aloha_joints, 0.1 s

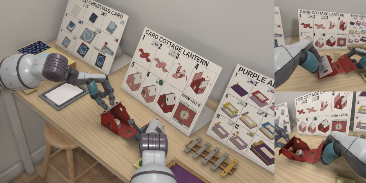R joints 88 51 -52 107 70 -51 56, 793 -106 30, -7 66 -75, 100 7 -3, 2, tips 21 42 153, 24 74 155, 9 54 93. L joints 96 46 -55 116 52 -67 82, 778 60 97, 7 -57 -82, -99 -13 1, 2, tips 21 -42 153, 24 -75 155, 9 -54 93. Torso joints 292. Base. Camera 150 -786 1006, 53 57 -63, 73 -68 0
[1.682, 0.811, -0.957, 2.025, 0.915, -1.176, 1.427, 0.02, 0.021, -0.042, 0.153, 0.024, -0.075, 0.155, 0.009, -0.054, 0.093, 1.532, 0.884, -0.900, 1.862, 1.229, -0.888, 0.986, 0.02, 0.021, 0.042, 0.153, 0.024, 0.074, 0.155, 0.009, 0.054, 0.093, 0.292, 0.000, 0.000, 0.000]

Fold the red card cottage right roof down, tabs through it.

[1.681, 0.811, -0.957, 2.024, 0.916, -1.176, 1.426, 0.02, 0.021, -0.042, 0.153, 0.024, -0.075, 0.154, 0.009, -0.055, 0.093, 1.557, 0.865, -0.896, 1.876, 1.213, -0.921, 1.022, 0.02, 0.021, 0.042, 0.153, 0.024, 0.075, 0.155, 0.009, 0.054, 0.093, 0.292, 0.000, 0.000, 0.000]
